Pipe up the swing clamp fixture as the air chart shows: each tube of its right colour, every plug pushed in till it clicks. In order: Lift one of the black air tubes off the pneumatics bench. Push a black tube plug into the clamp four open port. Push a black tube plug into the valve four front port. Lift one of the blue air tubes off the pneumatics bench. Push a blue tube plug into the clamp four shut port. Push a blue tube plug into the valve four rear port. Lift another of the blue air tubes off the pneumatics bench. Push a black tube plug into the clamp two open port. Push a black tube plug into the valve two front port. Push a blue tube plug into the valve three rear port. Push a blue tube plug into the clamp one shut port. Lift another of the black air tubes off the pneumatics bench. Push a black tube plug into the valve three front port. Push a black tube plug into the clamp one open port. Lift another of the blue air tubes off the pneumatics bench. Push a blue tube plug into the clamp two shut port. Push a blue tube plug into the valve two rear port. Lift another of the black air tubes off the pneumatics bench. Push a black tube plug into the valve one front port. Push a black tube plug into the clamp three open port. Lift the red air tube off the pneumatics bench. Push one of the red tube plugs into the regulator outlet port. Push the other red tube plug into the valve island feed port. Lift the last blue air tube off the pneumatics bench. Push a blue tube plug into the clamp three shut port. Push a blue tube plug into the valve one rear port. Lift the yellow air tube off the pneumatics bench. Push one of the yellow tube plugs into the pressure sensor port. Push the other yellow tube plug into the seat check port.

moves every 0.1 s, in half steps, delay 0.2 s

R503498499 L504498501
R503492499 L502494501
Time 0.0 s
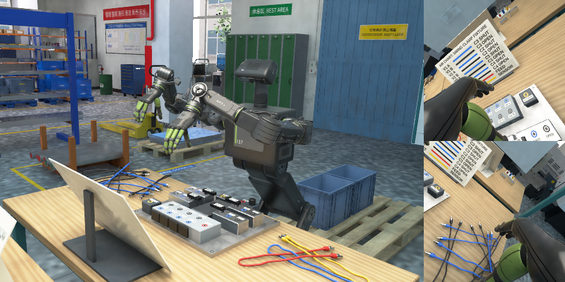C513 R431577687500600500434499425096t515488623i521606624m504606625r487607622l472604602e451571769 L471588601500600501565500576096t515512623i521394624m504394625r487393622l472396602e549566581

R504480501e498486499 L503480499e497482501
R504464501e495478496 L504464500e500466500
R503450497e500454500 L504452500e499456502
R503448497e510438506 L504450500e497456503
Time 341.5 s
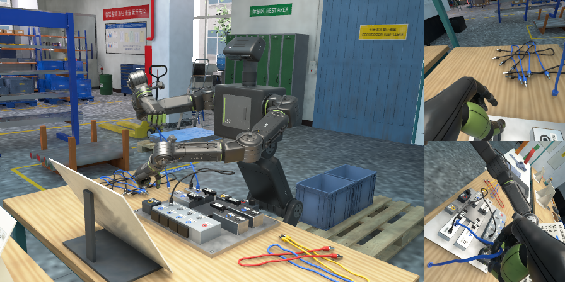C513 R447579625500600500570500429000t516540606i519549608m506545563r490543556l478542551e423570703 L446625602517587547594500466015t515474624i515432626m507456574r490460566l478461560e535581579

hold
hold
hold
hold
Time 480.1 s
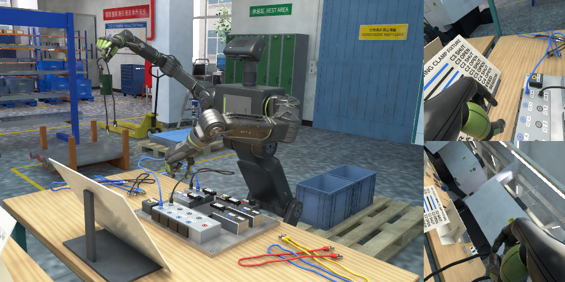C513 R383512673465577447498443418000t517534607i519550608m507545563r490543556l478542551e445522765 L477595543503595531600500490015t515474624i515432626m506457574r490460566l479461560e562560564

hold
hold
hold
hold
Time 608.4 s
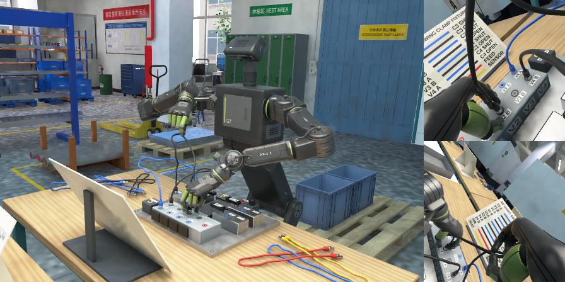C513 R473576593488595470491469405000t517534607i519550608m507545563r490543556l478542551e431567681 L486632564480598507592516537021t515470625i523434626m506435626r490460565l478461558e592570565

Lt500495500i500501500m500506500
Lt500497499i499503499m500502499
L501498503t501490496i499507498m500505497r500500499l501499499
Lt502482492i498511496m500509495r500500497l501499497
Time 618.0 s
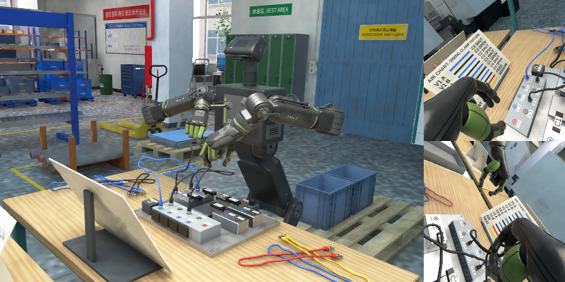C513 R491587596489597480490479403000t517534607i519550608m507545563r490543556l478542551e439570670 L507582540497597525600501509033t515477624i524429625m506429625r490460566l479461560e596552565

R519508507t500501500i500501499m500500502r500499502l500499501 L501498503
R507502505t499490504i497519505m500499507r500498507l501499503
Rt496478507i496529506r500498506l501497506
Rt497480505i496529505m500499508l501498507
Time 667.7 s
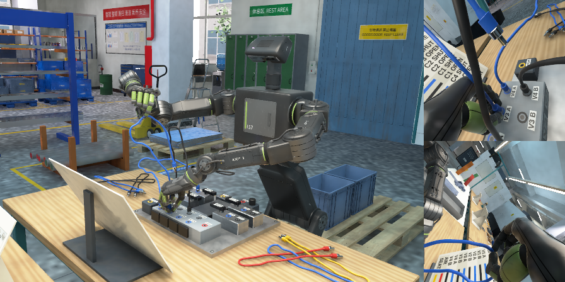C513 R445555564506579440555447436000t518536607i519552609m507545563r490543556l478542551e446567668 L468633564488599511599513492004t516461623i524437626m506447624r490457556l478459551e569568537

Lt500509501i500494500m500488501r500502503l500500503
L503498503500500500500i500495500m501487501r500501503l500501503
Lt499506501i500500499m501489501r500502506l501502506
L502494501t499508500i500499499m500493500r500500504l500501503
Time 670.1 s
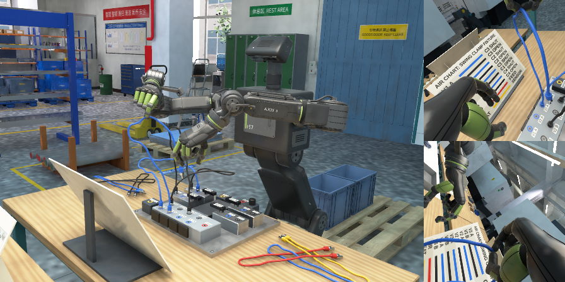C513 R448554557476582448517450415000t518536607i519552609m507545563r490543556l478542551e445560670 L486581535493597525597500525037t515479624i524427625m506427625r490460566l478461560e589544532

R519494505504528501500
R519494505502524501500
R519494507502520501500
R516494508502518501500
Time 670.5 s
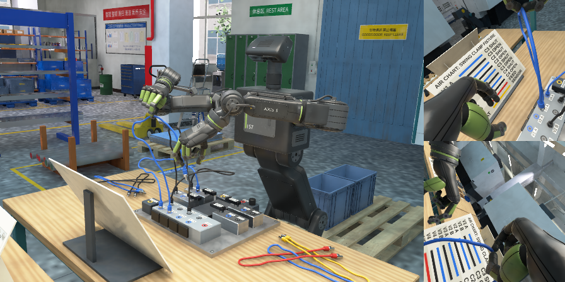C513 R452553558465582456497452412000t518536607i519552609m507545563r490543556l478542551e446557666 L486581535494597525597500525037t515479624i524427625m506427625r490460566l478461560e589544532

R514494508502516501500
R514494508502512501500
R510496508502510501500
R506498507
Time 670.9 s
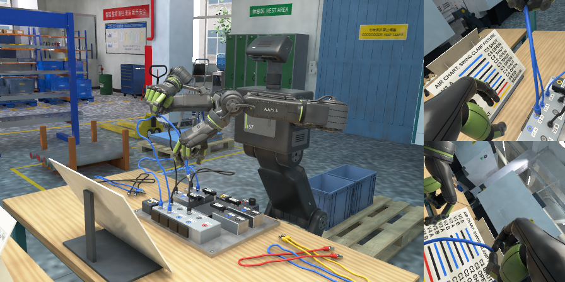C513 R454552560459583461487453413000t518536607i519552609m507545563r490543556l478542551e447555663 L486581535494597525597500525037t515479624i524427625m506427625r490460566l478461560e589544532

R505498504500504500500
hold
R501496503500500500500
hold
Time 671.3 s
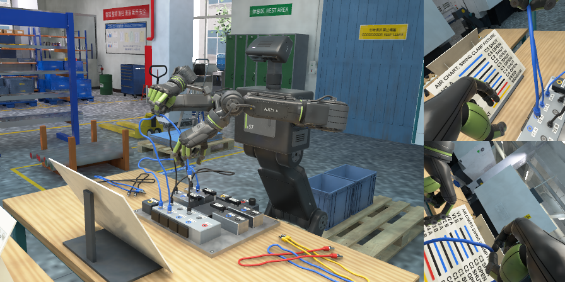C513 R455552560458583463484453413000t518536607i519552609m507545563r490543556l478542551e447555662 L486581535494597525597500525037t515479624i524427625m506427625r490460566l478461560e589544532

L502500507t500499500
L504510523t500494499i500502500m500502500r500500499l501499499
L506524541t500499500i500501500m500499500r501500500
L506534556498500499500i500501500m500501500r500500501
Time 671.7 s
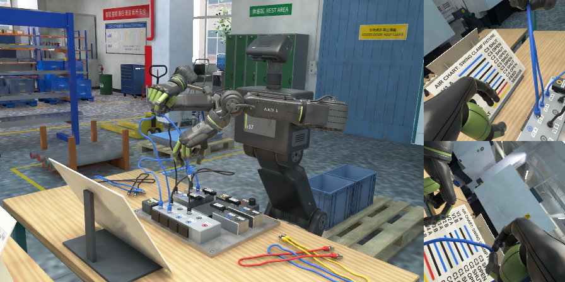C513 R455552560458583463484453413000t518536607i519552609m507545563r490543556l478542551e447555662 L486582536493597525597500525037t515479624i524427625m506427625r490460566l478461560e589544532

L504536566r500500501
L498532566l500500501
L493526557e481496504
L493524540498500499500e481498504
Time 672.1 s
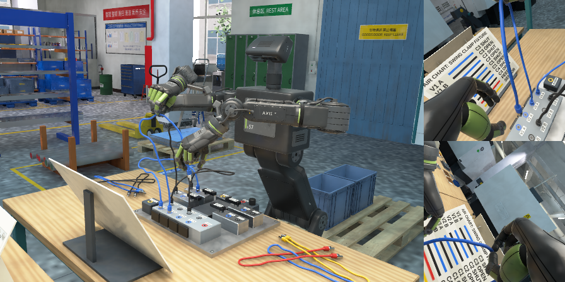C513 R455552560458583463484453413000t518536607i519552609m507545563r490543556l478542551e447555662 L487590548494597524597500525034t515478624i524428625m506428625r490460567l479460559e589545532

R501498503 L494520526t500499500r500500499
L503512514t500494499i500503500m500502500l500500499
L512502507t500499500i500501500m500499500l500501500
L515498506t501494499i500503500m500503500r500500499l500500499
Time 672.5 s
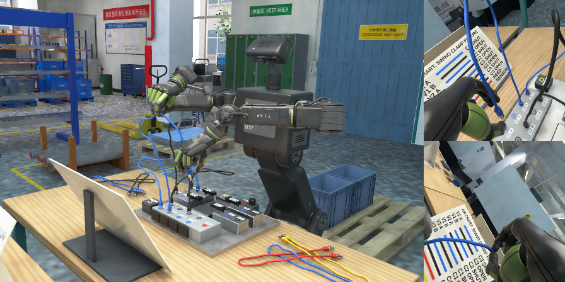C513 R455552560458583463484453413000t518536607i519552609m507545563r490543556l478542551e447555662 L486595555494597523597500525032t515476624i524429625m506429625r490460566l479460560e587545532

L511496504t500502500i501500500m500501500r499500500l500501500
L509496504i500499500r500500501
L507498505i500499500r500500501
hold
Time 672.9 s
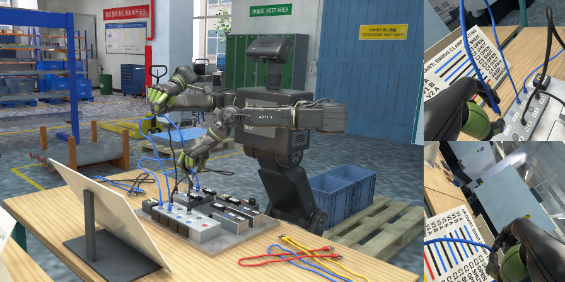C513 R455552560458583463484453413000t518536607i519552609m507545563r490543556l478542551e447555662 L488595556494597523597500525030t515475624i524430625m506430625r490460566l479461559e589546532

Ll500499500
L502498501
hold
hold
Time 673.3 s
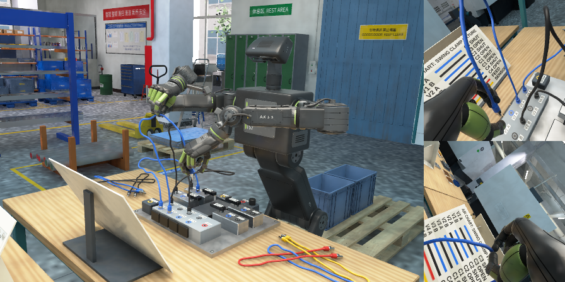C513 R455552560458583463484453413000t518536607i519552609m507545563r490543556l478542551e447555662 L488595556494597523597500525031t515476624i524430625m506430625r490460566l478461559e590546532

L497498501t500496500i500505500m500504500
L494498500
L493498502i500505500m500504500
L495498502t500497500i500505500m500504500
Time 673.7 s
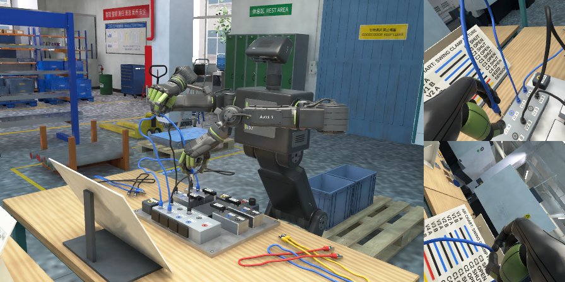C513 R455552560458583463484453413000t518536607i519552609m507545563r490543556l478542551e447555662 L488595555494597523597500525024t515473624i524434625m506434625r490460566l478461560e589546532

L495498502t500497500i500505500m500504500
L494498500i500505500m500504500
L494496500t500497500i500505500m500505500
L496496500t500497500i500505500m500505500
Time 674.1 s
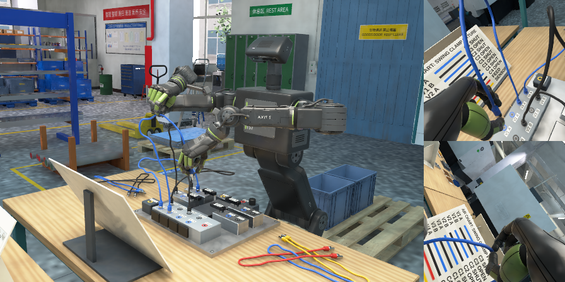C513 R455552560458583463484453413000t518536607i519552609m507545563r490543556l478542551e447555662 L486595555494597523597500525017t515470624i524439625m506438625r490460566l478461560e588546532

Lt500497500m500505500
Lt500497500m500503500
Lt500497499i499502499m500501499r500500499
Lt501491497i499505498m500503498r500500497l501500498
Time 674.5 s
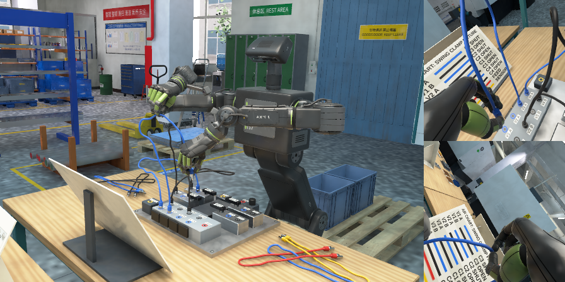C513 R455552560458583463484453413000t518536607i519552609m507545563r490543556l478542551e447555662 L485595555494597523597500525010t515468624i524444626m506443626r490460566l478461560e587546532

Lt501485495i498508497m499506496
L501498503t501485495m499507497r500500497l501500497
Lt501491497i499505498m500505498r500500497
Lr500500497l501500498
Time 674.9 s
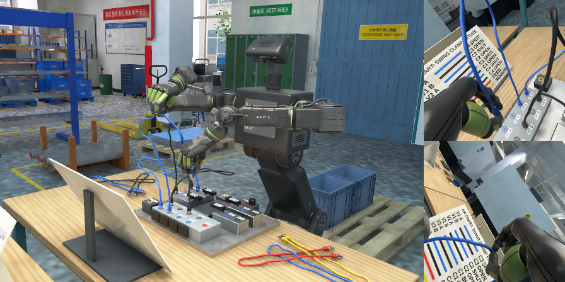C513 R455552560458583463484453413000t518536607i519552609m507545563r490543556l478542551e447555662 L485595555494597523597500525006t515466623i523445625m506443624r490460563l479461557e587546532

R503498503 Lr500500497l500500498
R507502503 Lr500500497l500500498
R516506502503498499500e502498494 L505498504
R530514501505498498500e504494489 L523502507r500499497l500499498
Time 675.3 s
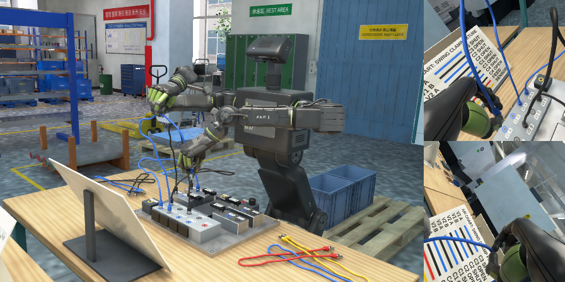C513 R456553560458583463484453413000t518536607i519552609m507545563r490543556l478542551e447555661 L485595555494597523597500525007t515466623i524446625m507443625r490460560l479460554e587546532

R540520501508496497500 L545506511499502502500
R551530501510496495500 L563512514499504504500
R559540503511496494500 L573518516498504506500i499504499r500499499l500499498
R561550504511494494500 L576526519497504507500
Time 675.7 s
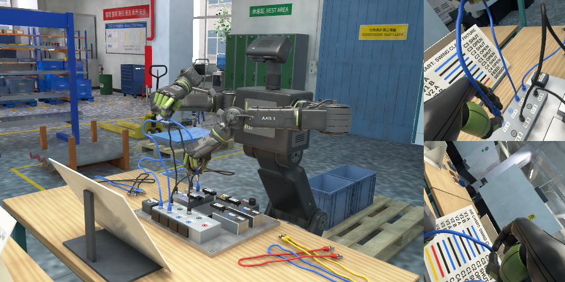C513 R463558560461586467485458410000t518536607i519552609m507545563r490543556l478542551e448555658 L494597557493597522597502524007t515466623i524446625m507443625r490459557l479460552e595547531

R560556506513494494500 L573534522498506506500e569516503
R557564509513494494500 L565542521498506506500r499499499l500499500
R554570510513494494500 L559548521498504506500t501489497i499505498m499505498
R549572512513496494500 L551558522498504506500m499506498r499498499
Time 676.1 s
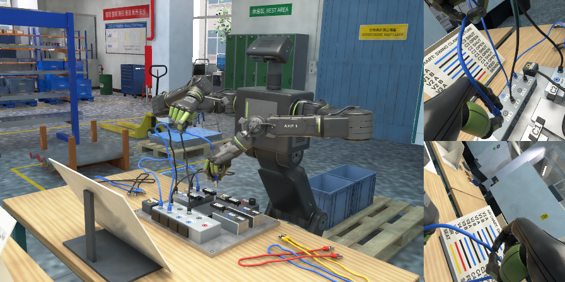C513 R477570561466590473487467406000t518536607i519552609m507545563r490543556l478542551e450559654 L509604560488597521598507520007t515466623i524446625m507443625r490458556l478458551e611551532

R546570514511496494500 L541564520498506506500
R538564513510496495500e507530492 L528566515498506506500t501488497r500499500
R530556512508496495500e507520494 L515564510498504506500
R522540511506496496500 L506554507
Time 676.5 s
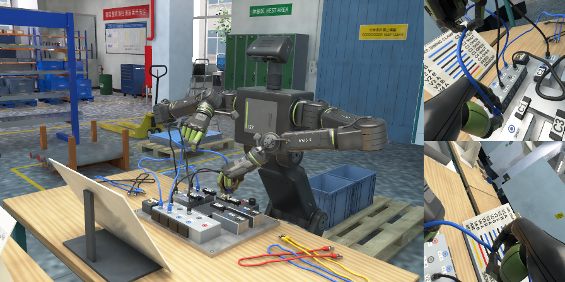C513 R487586563470593480489476404000t518536607i519552609m507545563r490543556l478542551e453566651 L518618563484597520598512517006t515466624i524446625m506444625r490457556l478458551e620559533

R512526507 L502538505
R507510505 L500518504
R502502505
hold
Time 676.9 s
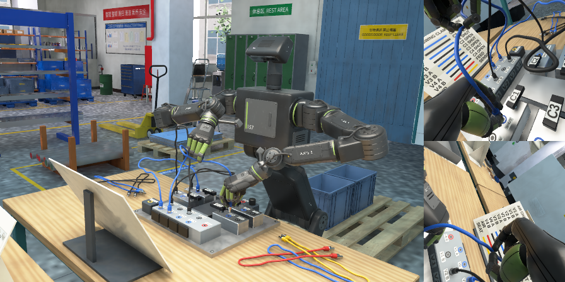C513 R490593564472594482490479403000t518536607i519552609m507545563r490543556l478542551e453569651 L519627564483597519598514516006t515466624i524446625m506444625r490457556l478458551e620563534

L499496502
hold
hold
R497498503 L499498502
L497498503
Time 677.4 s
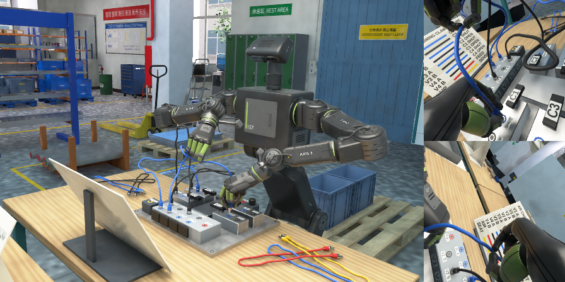C513 R490593564472594482490479403000t518536607i519552609m507545563r490543556l478542551e453569651 L519627564483597519598514516006t515466624i524446625m506444625r490457556l478458551e620563534

R499498504
hold
hold
L498504499501500498500
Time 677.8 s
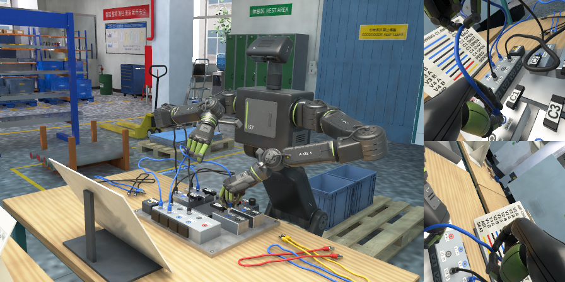C513 R490593564472594482490479403000t518536607i519552609m507545563r490543556l478542551e453569651 L518627564483597519598514516006t515466624i524446625m506444625r490457556l478458551e620563534

L496510499
L497508501499500497500
L499504504
L499502504
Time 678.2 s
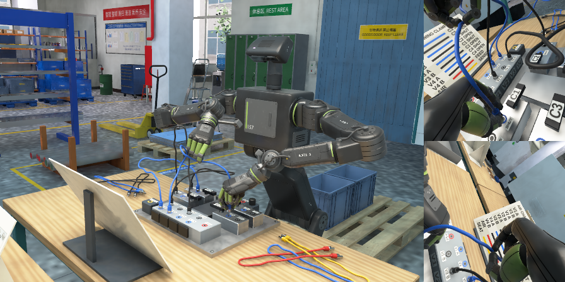C513 R490593564472594482490479403000t518536607i519552609m507545563r490543556l478542551e453569651 L518629563485597519598512516006t515466624i524446625m506444625r490457556l478458551e619564533

L501504503
L501506503
L501506503
hold
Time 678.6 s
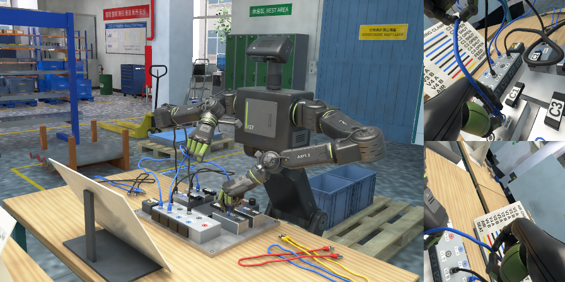C513 R490593564472594482490479403000t518536607i519552609m507545563r490543556l478542551e453569651 L518630563485597519598512516006t515466624i524446625m506444625r490457556l478458551e618565533

Lt501487496m500507497
Lt501485495i498506498
Lm500508496
Li498507498
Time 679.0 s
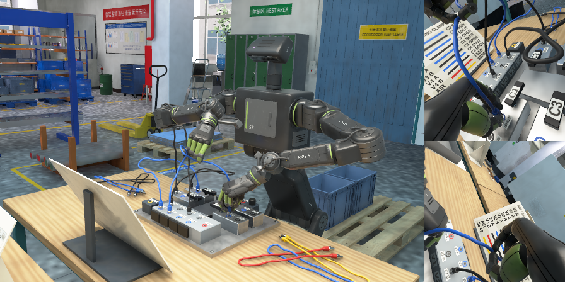C513 R490593564472594482490479403000t518536607i519552609m507545563r490543556l478542551e453569651 L518630563485597519598512516006t515465624i524446625m506444625r490457556l478458551e618565533

L501504503
L501508503
L501510503
L501510503
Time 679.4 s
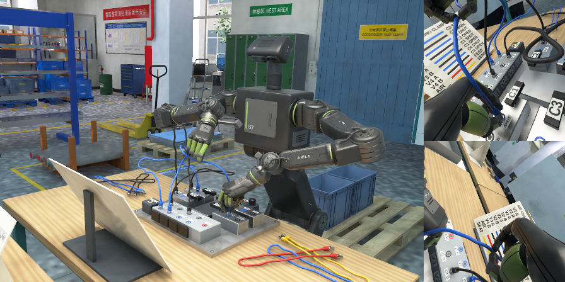C513 R490593564472594482490479403000t518536607i519552609m507545563r490543556l478542551e453569651 L518631563484597519598513516006t515465624i524446625m506444625r490457556l478458551e618565533

hold
hold
L503508503t502483494i498507497
L503510503t502482493i498508497m499509496
L504512501
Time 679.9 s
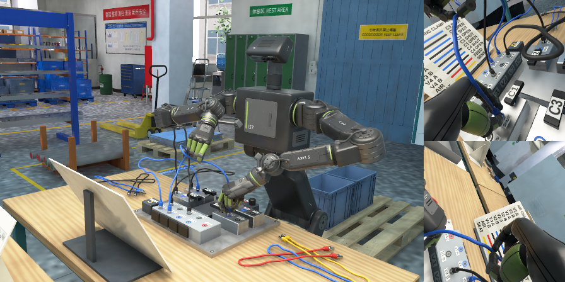C513 R490593564472594482490479403000t518536607i519552609m507545563r490543556l478542551e453569651 L518632563484597519598513516005t515465624i523446625m506444625r490457556l478458551e618566533

L504514501t502481492i498509496m499510495
L503516503501500498500t502481492i498511495m500511494
L503518503m500512494
L504518501t501479492i497513495m500513494
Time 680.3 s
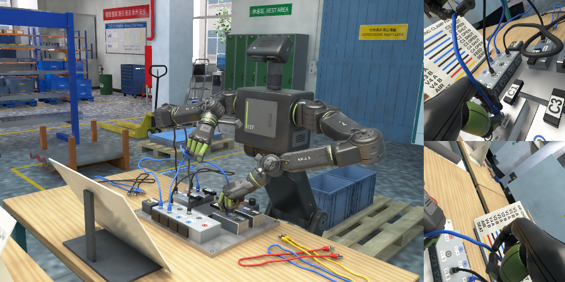C513 R490593564472594482490479403000t518536607i519552609m507545563r490543556l478542551e453569651 L518632563484597519598513516004t516463623i524445625m505443624r490457556l478458551e618566533

L504518501t501478491m500514494
L503518503
Lm499514493
L503512503t501479492m498513494
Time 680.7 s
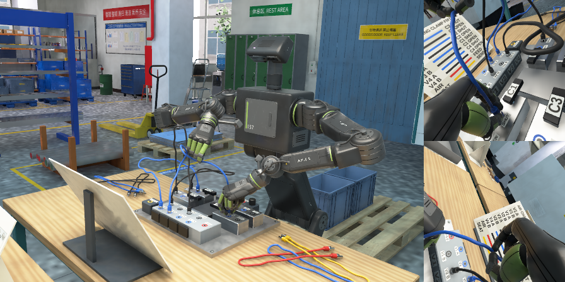C513 R490593564472594482490479403000t518536607i519552609m507545563r490543556l478542551e453569651 L518634563484597519598513516004t516463623i524446625m507443625r490457556l478458551e618567533

Lt500480492i497511495
hold
L504506501
L504502501
L502500501m500514493
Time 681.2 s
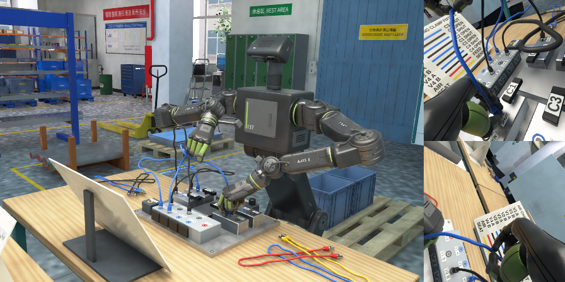C513 R490593564472594482490479403000t518536607i519552609m507545563r490543556l478542551e453569651 L518634564484597519598513516004t515463623i524447625m505443625r490457556l478458551e618567533

L501498503t501485495i498508497m500511495
Lt500495499i499503499m500504499
L503498503t500501500i500499500m500499500
Lt500503500i500497500m500497500
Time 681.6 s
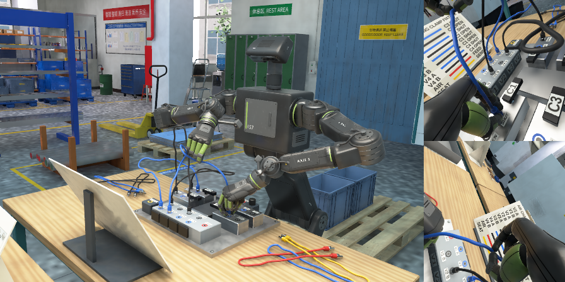C513 R490593564472594482490479403000t518536607i519552609m507545563r490543556l478542551e453569651 L518634563485597519598512516005t515464623i524446625m505442625r490457556l478458551e618567533

Lt500505500i500496500m500495500
Lt500508501i500490500m500494500r500502503l501502503
Lt500505501i500489499m501494500r500501503l500501503
Li499493500m501497500r500502506l500501504
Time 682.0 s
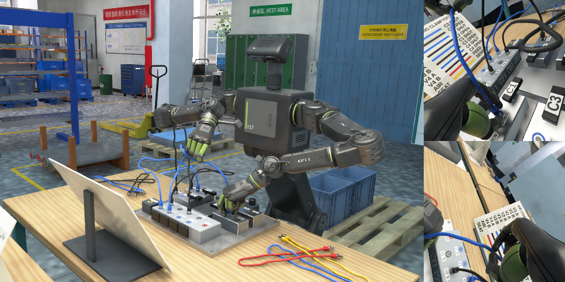C513 R490593564472594482490479403000t518536607i519552609m507545563r490543556l478542551e453569651 L518634563485597520598512516016t515469623i525440626m505437625r490457557l478458552e618567534

L499494502t500505501i499494500m501495500r500501504l500501502
L499474497t500507500i499494500m500494500l501502504
L501452492r500500502e507468498
L503434475t500504500r500500502l501501503e515450499
